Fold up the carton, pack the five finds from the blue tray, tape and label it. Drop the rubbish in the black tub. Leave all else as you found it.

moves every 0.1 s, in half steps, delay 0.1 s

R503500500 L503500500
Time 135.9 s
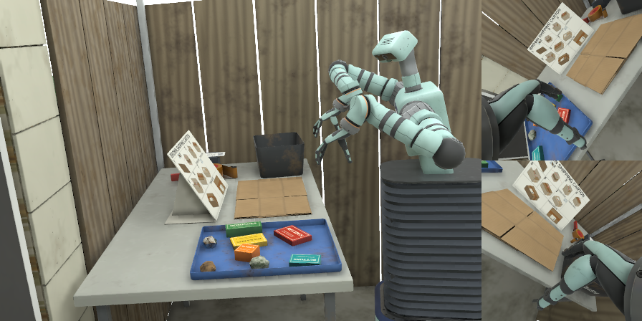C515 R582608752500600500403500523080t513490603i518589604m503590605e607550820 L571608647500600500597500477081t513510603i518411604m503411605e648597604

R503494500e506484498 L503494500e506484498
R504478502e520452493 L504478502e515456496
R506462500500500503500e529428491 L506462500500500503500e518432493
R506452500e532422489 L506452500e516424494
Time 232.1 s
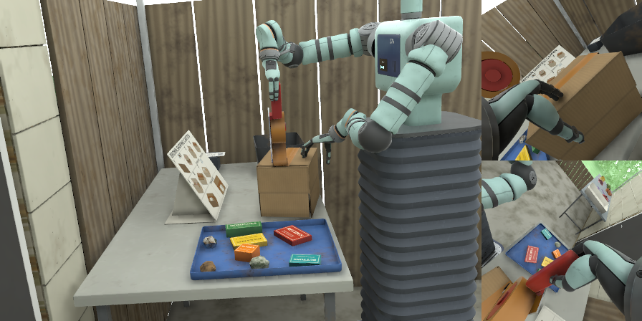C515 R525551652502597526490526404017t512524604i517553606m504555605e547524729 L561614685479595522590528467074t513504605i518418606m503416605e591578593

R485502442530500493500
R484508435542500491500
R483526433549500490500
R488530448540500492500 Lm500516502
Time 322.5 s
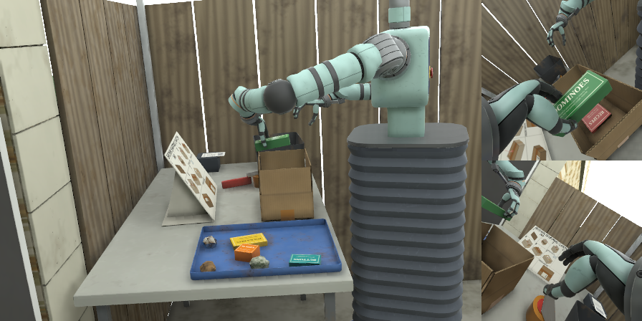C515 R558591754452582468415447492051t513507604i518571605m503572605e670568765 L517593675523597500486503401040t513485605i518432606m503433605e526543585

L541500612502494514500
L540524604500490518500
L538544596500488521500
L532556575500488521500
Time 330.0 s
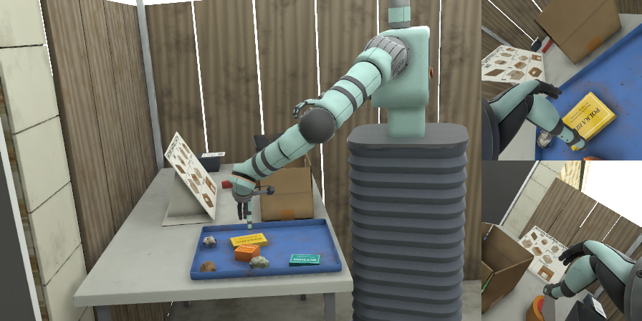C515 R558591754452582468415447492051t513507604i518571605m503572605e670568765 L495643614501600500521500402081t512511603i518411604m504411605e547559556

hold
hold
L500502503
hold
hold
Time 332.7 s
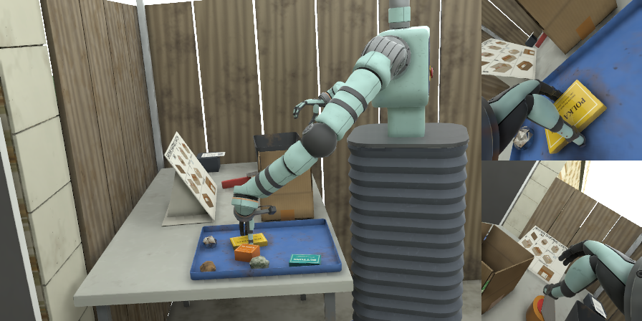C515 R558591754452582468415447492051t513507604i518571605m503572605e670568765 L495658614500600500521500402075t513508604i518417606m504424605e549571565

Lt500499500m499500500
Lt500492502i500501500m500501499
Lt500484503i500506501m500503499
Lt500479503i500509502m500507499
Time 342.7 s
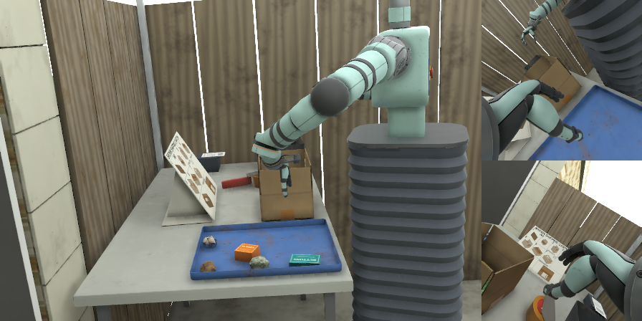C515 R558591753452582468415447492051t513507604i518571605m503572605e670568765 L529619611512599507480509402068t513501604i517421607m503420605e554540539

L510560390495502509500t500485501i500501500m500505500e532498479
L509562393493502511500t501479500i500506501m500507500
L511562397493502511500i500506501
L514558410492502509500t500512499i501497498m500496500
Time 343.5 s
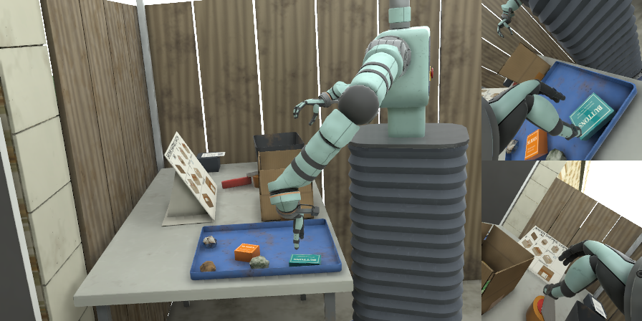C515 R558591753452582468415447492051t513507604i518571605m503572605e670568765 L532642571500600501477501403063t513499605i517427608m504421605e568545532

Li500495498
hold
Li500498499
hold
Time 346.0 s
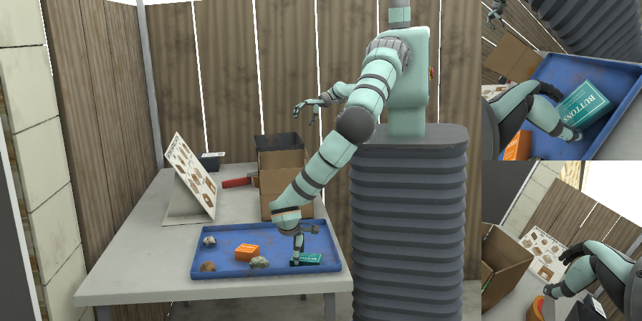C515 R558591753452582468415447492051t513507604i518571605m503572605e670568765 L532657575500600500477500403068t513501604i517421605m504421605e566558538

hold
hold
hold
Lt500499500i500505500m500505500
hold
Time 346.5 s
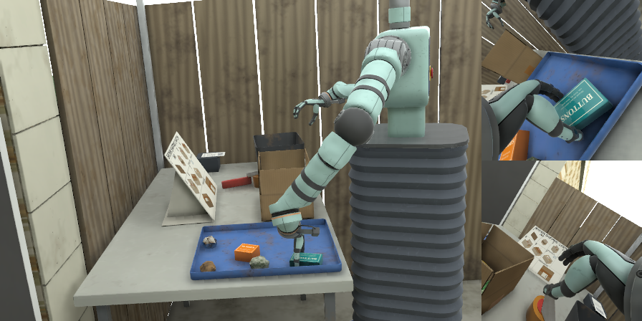C515 R558591753452582468415447492051t513507604i518571605m503572605e670568765 L532658575500600500477500403068t513501604i517421605m504421605e566558539

Li500505500m500505500
Li500505500m500505500
Li500505500m500505500
Li500505500m500505500
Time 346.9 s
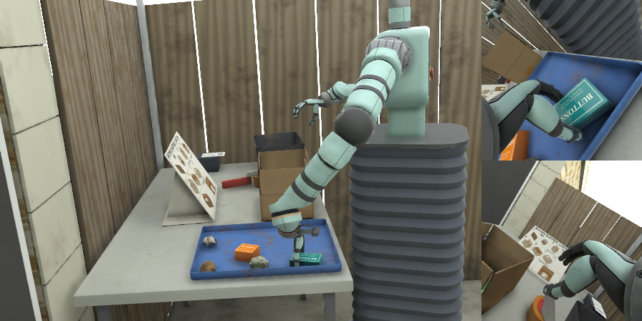C515 R558591753452582468415447492051t513507604i518571605m503572605e670568765 L532658575500600500477500403061t513501604i517427605m504427605e566558539

Li500505500m500505500
Li500505500m500505500
Li500505500m500505500
Li500505500m500505500
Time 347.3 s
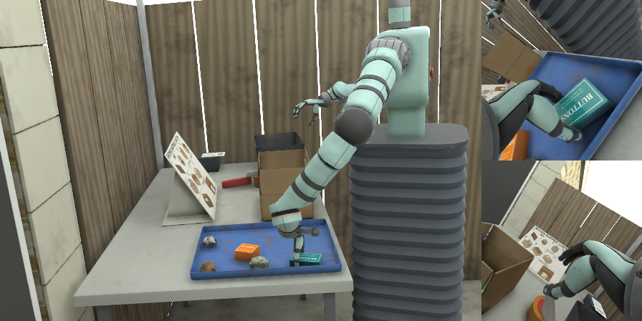C515 R558591753452582468415447492051t513507604i518571605m503572605e670568765 L532658575500600500477500403055t513501604i517433605m504433605e566558539

Li500505500m499500500
Li500505500m500499500
Lt500494501i500502500m500501500
Lt500485501i500506499m500505499
Lt501478500i500510498m500507499
Lt501478499i500512497
Li500513497m500507498
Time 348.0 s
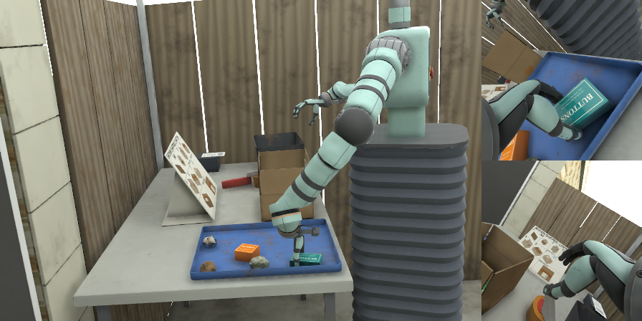C515 R558591753452582468415447492051t513507604i518571605m503572605e670568765 L532658575500600500477500403050t513499605i518437605m503435605e566558539

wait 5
L500496500
L500486500
L500468500
L500446500
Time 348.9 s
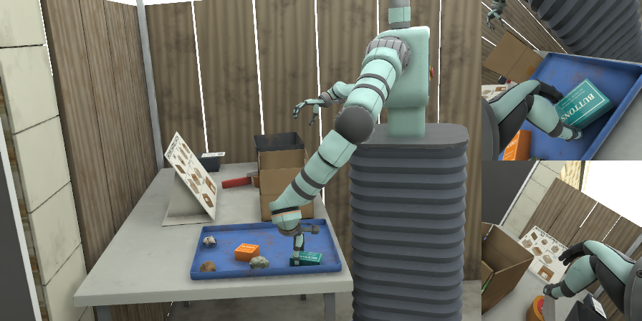C515 R558591753452582468415447492051t513507604i518571605m503572605e670568765 L532656575500600500477500403050t513499604i518437605m503436605e566557538

L499440514
L498452538504498499500
L495460562507498496500
L493454582507498496500
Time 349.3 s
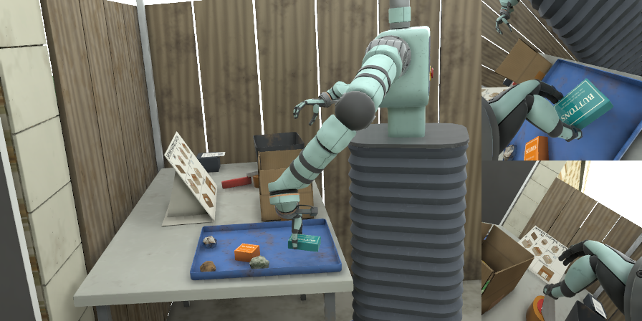C515 R558591753452582468415447492051t513507604i518571605m503572605e670568765 L531644581500600502478502402050t513499604i518437605m503436605e566548534

L493448595509498498500e472482510
L494444602510498497500e468484514
L495444603509498495500e466488518
L495444603507498496500e464492522
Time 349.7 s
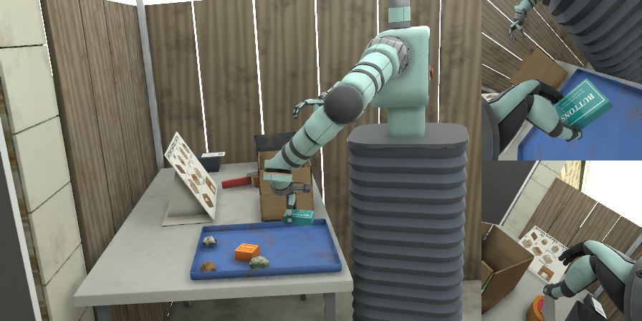C515 R558591753452582468415447492051t513507604i518571605m503572605e670568765 L530632602503600508480508402050t513499604i518437605m503436605e560544536

L496444605509496498500e461494528
L498446606507496496500
L498446606506496498500
L499448608506496498500
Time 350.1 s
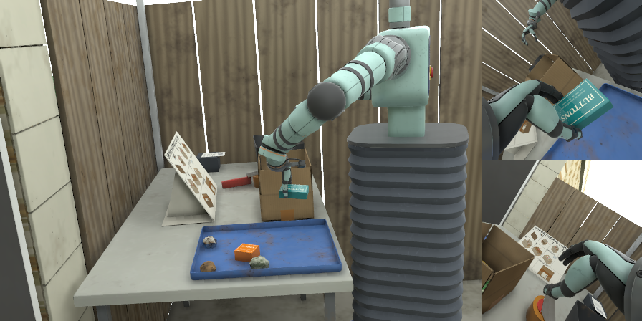C515 R558591753452582468415447492051t513507604i518571605m503572605e670568765 L529620626504599512483513402050t513499604i518437605m503436605e551542542

L500450609
L500450609502496499500
L500452609502494499500
L502456611502494499500
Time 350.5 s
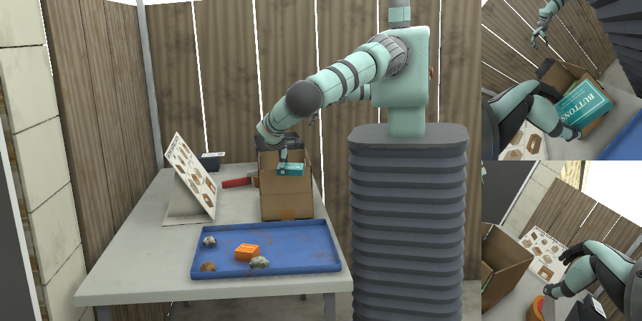C515 R558591754452582468415447492051t513507604i518571605m503572605e670568765 L529609650505599514486515402050t513499604i518437605m503436605e539542555

L503460612500494500500
L501464614497494500500
L503470615496494501500
L504478617494494502500
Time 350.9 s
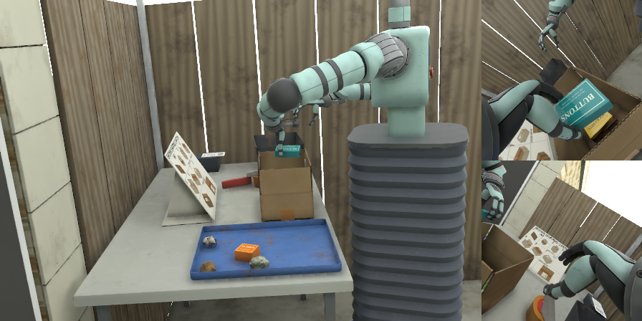C515 R558591754452582468415447492051t513507604i518571605m503572605e670568765 L529600676505599513490513401050t513499604i518437605m503436605e528541575

L502490618490492503500
L502504618488492505500
L503518607488492505500
L504532588488494505500
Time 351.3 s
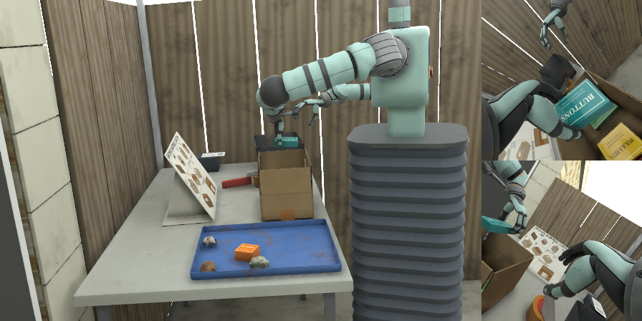C515 R558591754452582468415447492051t513507604i518571605m503572605e670568765 L530599702502600505494505400050t513499604i518437605m503436605e524542602

L502544558493496504500
L501552523
L500570500
L500594494
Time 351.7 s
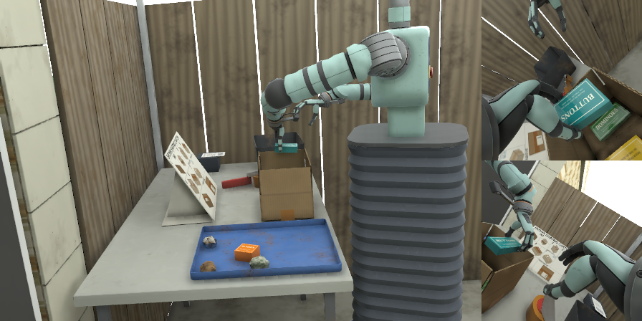C515 R558591754452582468415447492051t513507604i518571605m503572605e670568765 L530612713500600500497500400050t513499604i518437605m503436605e529549620

L500606494e530556517
L499608496
L500604497
L502596496
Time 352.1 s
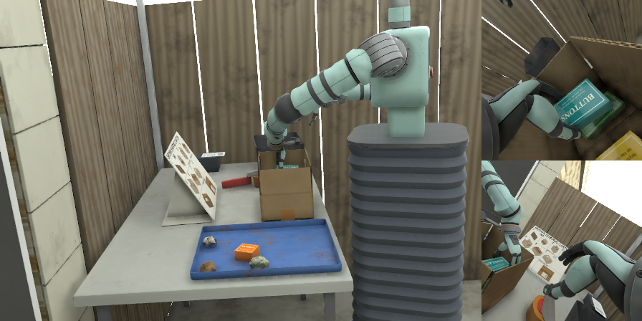C515 R558591754452582468415447492051t513507604i518571605m503572605e670568765 L530632713501600500497500400050t513499604i518437605m503436605e535558623

L500580494
L500558494
L499538496
L499524496
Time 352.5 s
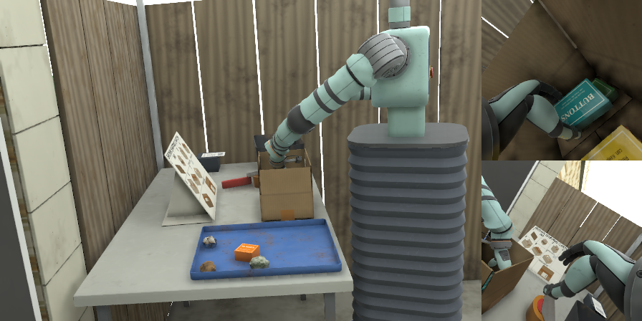C515 R558591754452582468415447492051t513507604i518571605m503572605e670568765 L530648713501600500497500400050t513499604i518437605m503436605e544568628

L500512497
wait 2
Lt501484500i499509498m501505499
Lt500495501i500503500m500502500
Lt500501500i500499500m500499500
Lt500501500i500499500
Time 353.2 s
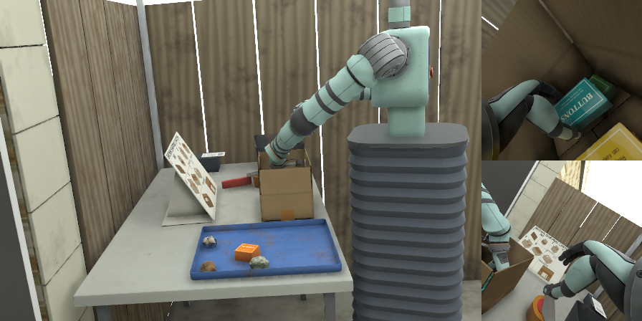C515 R558591754452582468415447492051t513507604i518571605m503572605e670568765 L530650712500600500497500400054t513501604i518435605m503434605e546570630

Lt500501500i500498500m500498500
Lt500502500i500498500m500497500
Lt500505500i500493500m500492500
Lt500505500i500486500m500488500
Lt500502500i500488500
Lt500498500
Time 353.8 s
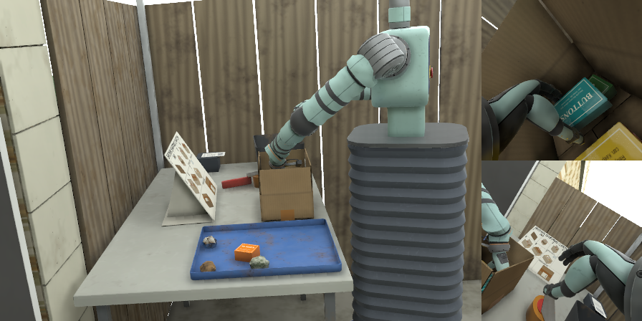C515 R558591754452582468415447492051t513507604i518571605m503572605e670568765 L530650712500600500497500400070t513506604i518423606m503424605e546570629

Lt500496500m500496500
Lt500495500
Lm500496500
hold
L500496500
L500478500
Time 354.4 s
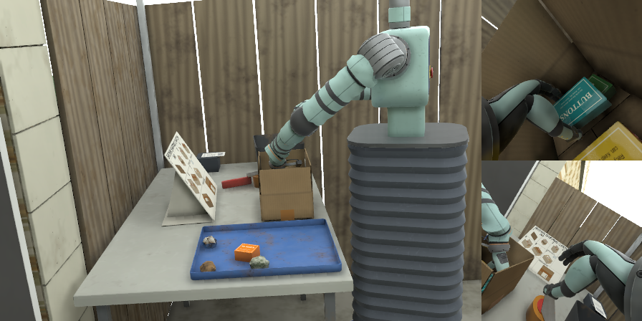C515 R558591754452582468415447492051t513507604i518571605m503572605e670568765 L530650712500600500497500400067t513500604i518421605m503421606e546570629

L500458500
L500436497
L502420499e450448474
L502406499m501499499
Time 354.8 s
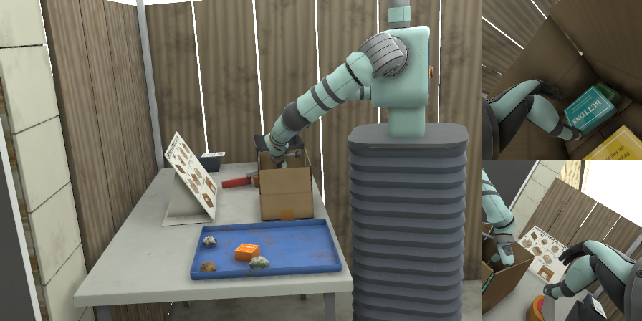C515 R558591754452582468415447492051t513507604i518571605m503572605e670568765 L530639713500600500497500400067t513500604i518421605m503420605e540565625

L502396499m500500499
L500392497
L500398497
L502426499m500501500
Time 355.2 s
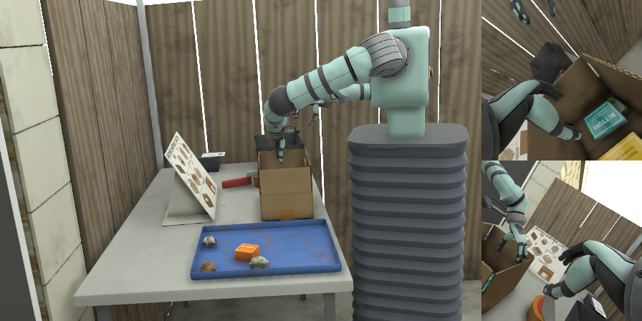C515 R558591754452582468415447492051t513507604i518571605m503572605e670568765 L530616712500600500497500400067t513500604i518421605m503420605e530552620

L502458499m500501501
L500482497
hold
hold
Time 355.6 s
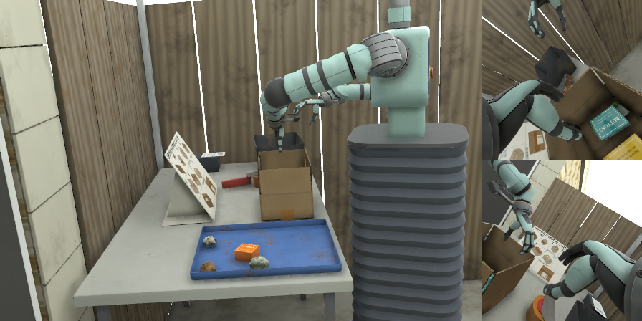C515 R558591754452582468415447492051t513507604i518571605m503572605e670568765 L530608712500600500497500400067t513500604i518421605m503421605e527545619

hold
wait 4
L488494471501490502500t500506500i500494500m500495500
L476488440503482503500t500507500i500493500m500494500
L465488417504476502500
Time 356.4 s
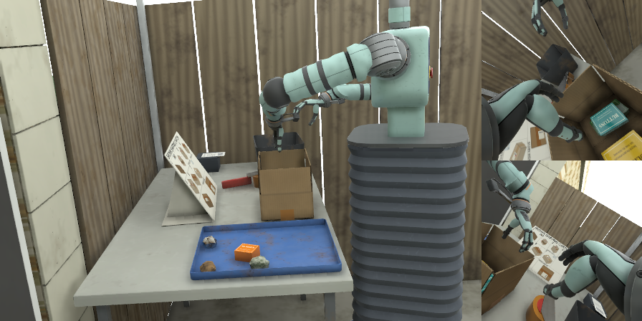C515 R558591754452582468415447492051t513507604i518571605m503572605e670568765 L528607708499600501502501400073t513503605i518418606m503418606e527545616

L460490403504470502500
L458492394504464502500
L457498390504462502500
L457504387503464500500
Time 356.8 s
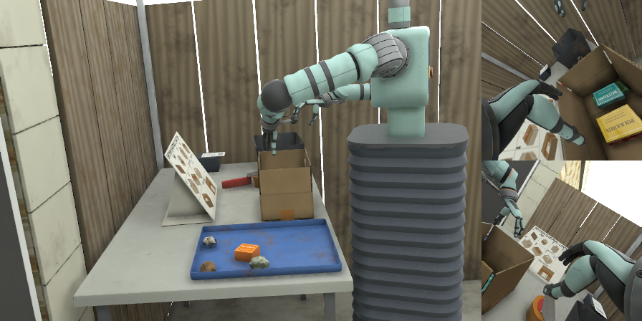C515 R558591754452582468415447492051t513507604i518571605m503572605e670568765 L519605687497600504526505404080t513507604i518414605m503415605e525544594

L459510386503464500500
L462516386503462500500
L463520387502464499500
L466526388502466499500
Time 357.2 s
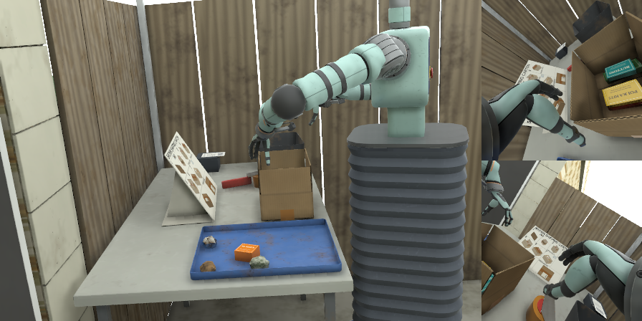C515 R558591754452582468415447492051t513507604i518571605m503572605e670568765 L510607662496600506552507415080t513507604i518414605m503415605e531545571

L469532388502466499500
L470538389499468498500e540492438
L473544390497470497500
L477548391497472497500
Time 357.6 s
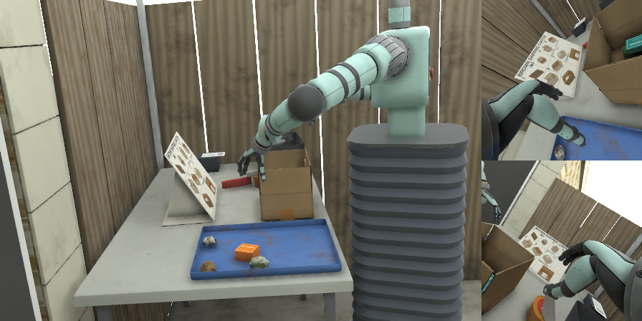C515 R558591753452582468415447492051t513507604i518571605m503572605e670568765 L502614637496600505572507431080t513507604i518414605m503415605e540544554

L478550393497474497500
L481556396497476497500
L484560396497478497500
L486562399496480498500
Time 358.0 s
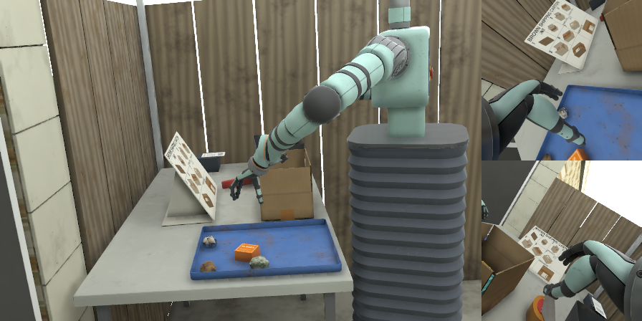C515 R558591754452582468415447492051t513507604i518571605m503572605e670568765 L498626613498600503584504446080t513507604i518414605m503415605e548545545

L489562405496482498500
L490558417496486498500
L495550431496490498500
L498530460
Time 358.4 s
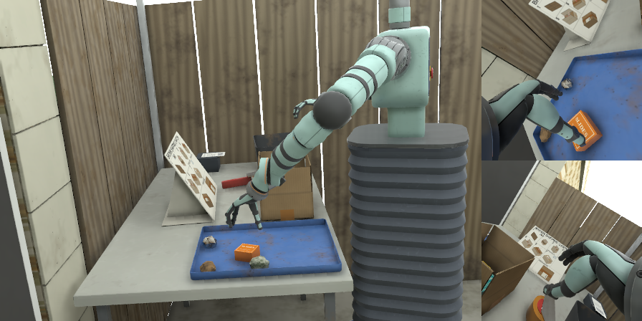C515 R558591753452582468415447492051t513507604i518571605m503572605e670568765 L495639593500600501590501457080t513507604i518414605m503415605e554548542

hold
hold
hold
hold
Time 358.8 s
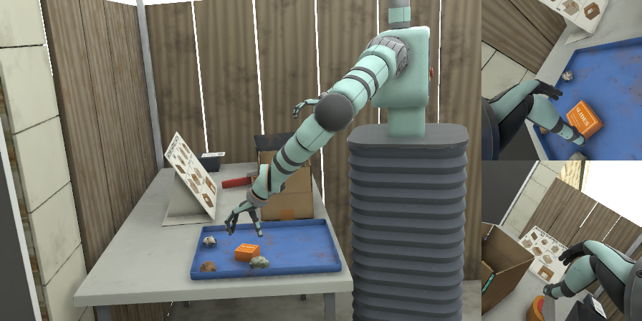C515 R558591754452582468415447492051t513507604i518571605m503572605e670568765 L495641590500600500591500458080t513507604i518414605m503415605e555549541

hold
L500500503
hold
hold
hold
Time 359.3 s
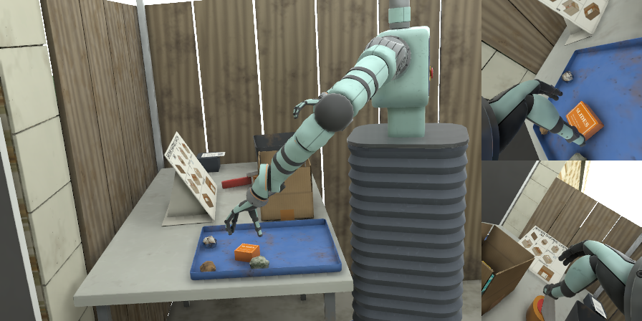C515 R558591753452582468415447492051t513507604i518571605m503572605e670568765 L495641590500600500591500458080t513507604i518414605m503415605e555549542

L499522498
L497544497
L497554497
L499556498
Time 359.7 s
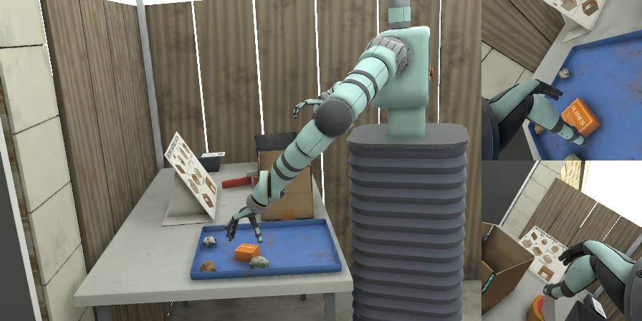C515 R558591753452582468415447492051t513507604i518571605m503572605e670568765 L494648590500600500591500458080t513507604i518414605m503415605e555553543

L500546500
L502534499
L502518499
hold
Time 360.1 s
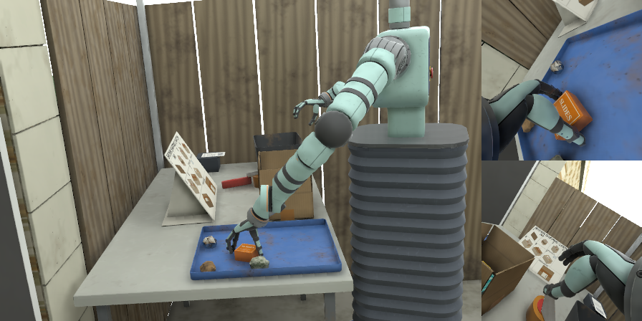C515 R558591754452582468415447492051t513507604i518571605m503572605e670568765 L494657590500600500591500458080t513507604i518414605m503415605e555561548

hold
Lt500497500i500502500m500502500
Lt500495500i500504500m500504500
Lt500495500i500504500m500504500
Lt500495500i500504500m500505500
Lt500495500i500504500m500505500
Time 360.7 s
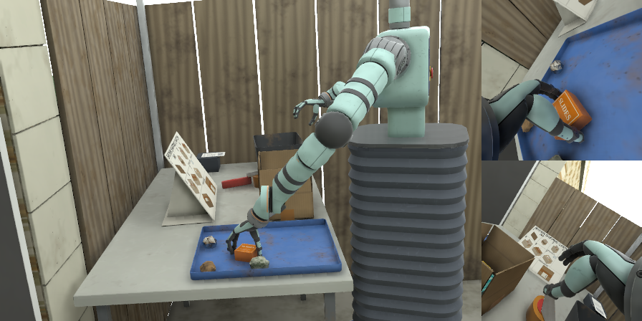C515 R558591754452582468415447492051t513507604i518571605m503572605e670568765 L494657590500600500591500458072t513503605i518418606m503418605e556561548

Lt500495500i500504500m500505500
Lt500495500i500504500m500505500
L501502502t500495500i500504500m500505500
Lt500495500i500504500m500505500
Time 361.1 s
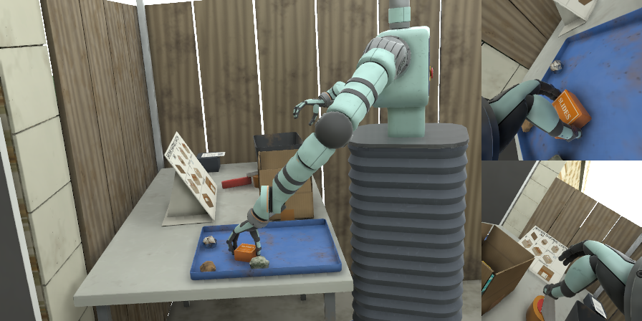C515 R558591753452582468415447492051t513507604i518571605m503572605e670568765 L494657590500600500591500458062t513498604i518423606m503424605e556561548

Lt500495500i500504500m500505500
Lt499500500i500504500m500500499
Lt500501500i500504500
Lt500493500i500503500m500502500
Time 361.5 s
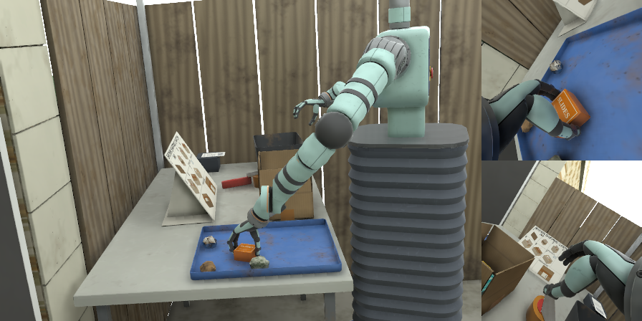C515 R558591754452582468415447492051t513507604i518571605m503572605e670568765 L494657590500600500591500458056t513495604i518427605m503427605e556561548

Lt501484499i500507500m500505500
Lt501477498i500511500m500507500
Lt501479498i500511499m500507499
Li500513499m500509499
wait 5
L500498500
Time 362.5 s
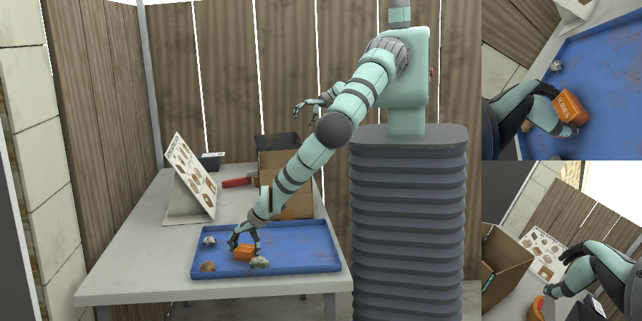C515 R558591754452582468415447492051t513507604i518571605m503572605e670568765 L494657590500600500591500458053t513493605i518428605m503427605e556561548

L500490500
L502478499
L502458499
L501440504500502500500e488446479
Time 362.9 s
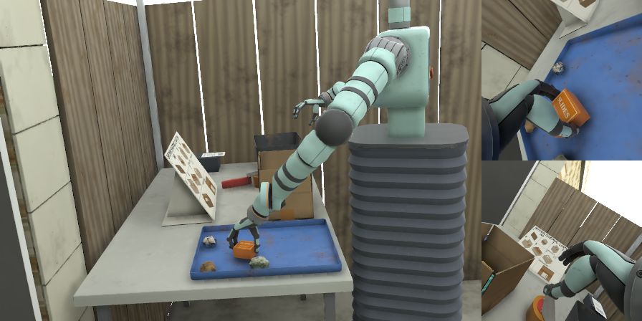C515 R558591753452582468415447492051t513507604i518571605m503572605e670568765 L494653590500600500591500458053t513493605i518428605m503428605e556559547

L505444525502508499500e481448487
L511454548500516497500
L517452567500522497500
L520442580503524497500
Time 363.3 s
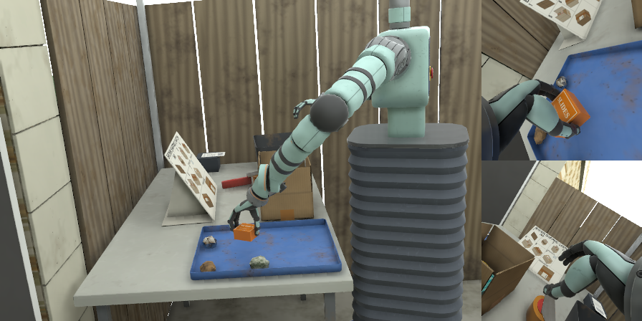C515 R558591753452582468415447492051t513507604i518571605m503572605e670568765 L496641597500600500587500450053t513493605i518428605m503428605e552550544

L525436589502528496500
L527434595500530497500
L528434596500530497500
L530436598500530497500
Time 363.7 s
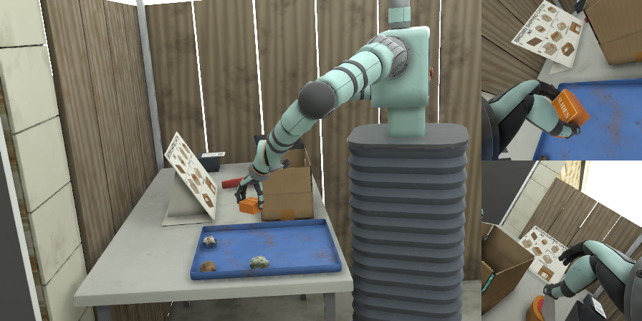C515 R558591753452582468415447492051t513507604i518571605m503572605e670568765 L501627617502600500574499433053t513493605i518428605m503428605e546542547

L531438599502530499500
L534438600502532499500
L534440600500532497500e456472553
L535444601499532498500e453472563
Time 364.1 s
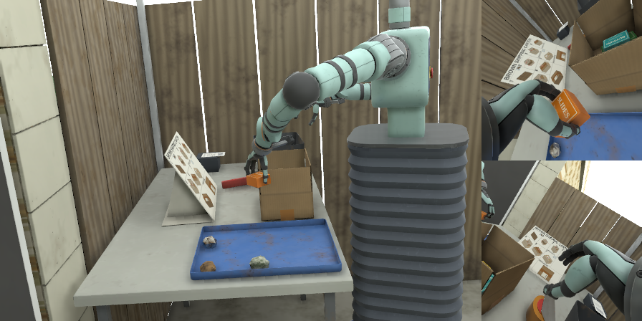C515 R558591754452582468415447492051t513507604i518571605m503572605e670568765 L509613639503600500557498418053t513493605i518428605m503428605e538536554

L537448600499532498500
L538454601499532498500t502479498i499512499
L539458606497534500500
L543468607497536500500
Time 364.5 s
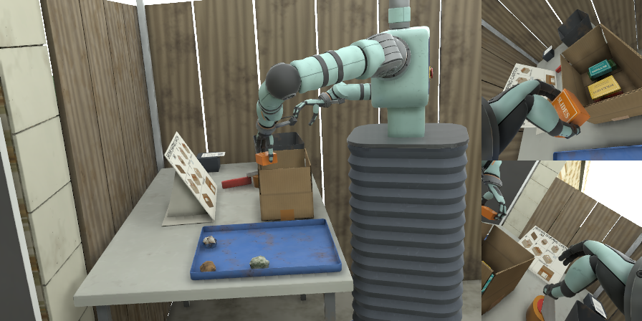C515 R558591754452582468415447492051t513507604i518571605m503572605e670568765 L517602661503600497535496406053t513493605i518428605m503428605e528531570

L545484606497538500500
L545498603496538501500
L539518587496534501500
L531544565497526503500
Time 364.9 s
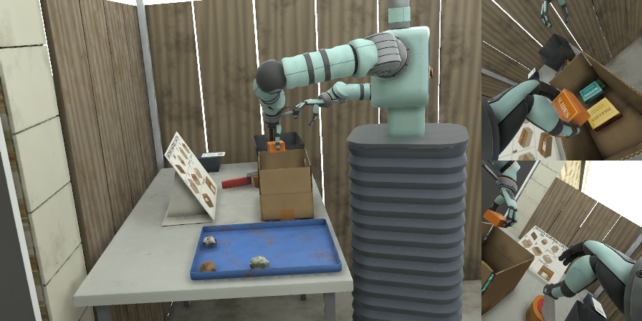C515 R558591754452582468415447492051t513507604i518571605m503572605e670568765 L526600685501600492506492400053t514493605i517428605m503428605e522530593

L518586534498514501500
L506622508t500479497
L499628496
L499614493
